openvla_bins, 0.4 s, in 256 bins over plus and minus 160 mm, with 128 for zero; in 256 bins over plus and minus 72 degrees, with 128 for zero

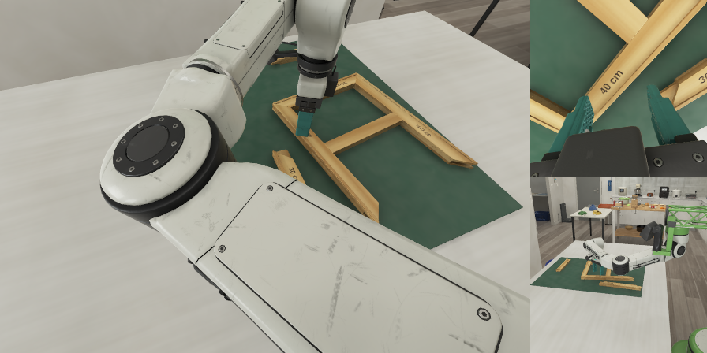R 91 -132 519, 0 55 84, -21 82 -54, 66. Base. Camera 427, 0 -55 -83

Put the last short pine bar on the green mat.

123 198 84 128 159 175 178 128 128 128
